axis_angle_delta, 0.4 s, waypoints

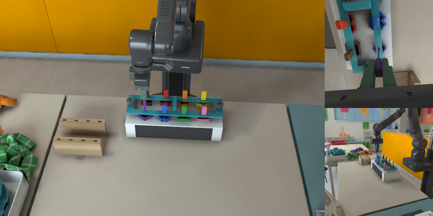R 502 -66 197, -1 0 -100, 100 5 -1, 11. Base. Camera 1396 104 1125, -67 -8 -74, -11 99 0

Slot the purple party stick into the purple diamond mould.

position: -0.1 0.1 -1.6; rotation: 0.09 -1.00 0.02 0.5; gripper: 0.8
base: 0.0 0.0 0.0
